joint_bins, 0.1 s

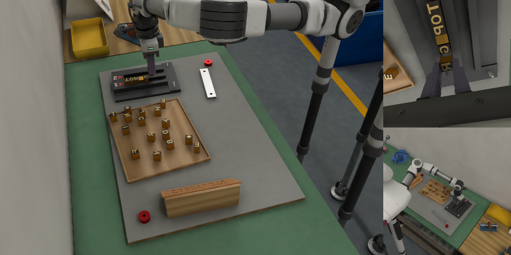R joints -20 105 104 100 77 74 -74, 697 -241 79, 0 -1 -100, -4 -100 1, 18. Torso joints 627. Base. Camera 822 780 772, -17 -71 -68, -96 26 -3

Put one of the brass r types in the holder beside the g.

129 126 130 128 130 126 128 0 128 128 128 128
